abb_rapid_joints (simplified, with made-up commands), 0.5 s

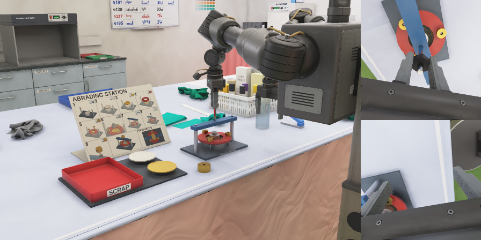R joints 105 27 -116 128 -67 -1 102, 409 -192 170, 0 0 -100, -100 7 0, 110. L joints 103 -15 -120 56 -68 29 39, 590 -40 206, 1 0 -100, 83 -56 1, 27. Torso joints 789. Base. Camera -500 1137 596, 72 -64 -28, -67 -74 -2
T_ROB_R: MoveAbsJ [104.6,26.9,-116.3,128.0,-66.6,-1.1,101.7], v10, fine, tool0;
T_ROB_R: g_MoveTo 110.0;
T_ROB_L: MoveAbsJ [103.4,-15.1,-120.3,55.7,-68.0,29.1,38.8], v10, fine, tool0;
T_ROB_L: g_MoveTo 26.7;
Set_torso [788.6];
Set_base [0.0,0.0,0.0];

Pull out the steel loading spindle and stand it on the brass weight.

T_ROB_R: MoveAbsJ [104.7,27.0,-116.2,128.1,-66.7,-1.0,101.8], v10, fine, tool0;
T_ROB_L: MoveAbsJ [107.2,3.0,-111.4,87.3,-70.2,17.9,50.0], v300, fine, tool0;
T_ROB_L: g_MoveTo 14.8;
Set_torso [787.5];
